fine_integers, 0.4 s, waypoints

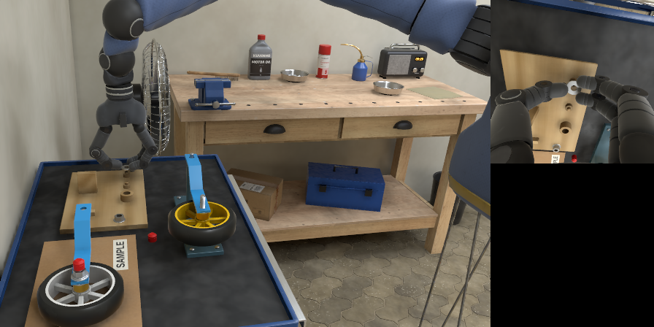R 864 -441 36, -2 -1 -100, -100 -3 2, 12, tips 0 -18 158, 15 16 160, -15 17 160. Camera 910 666 531, -27 -87 -40, -96 28 5
86412,-44085,3557,22413,-21701,-178,1188,0,-1814,15812,1517,1582,15974,-1517,1666,15986

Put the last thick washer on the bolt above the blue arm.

86367,-44070,6067,22408,-21695,-180,0,0,-1557,15699,1517,1421,15907,-1517,1511,15923
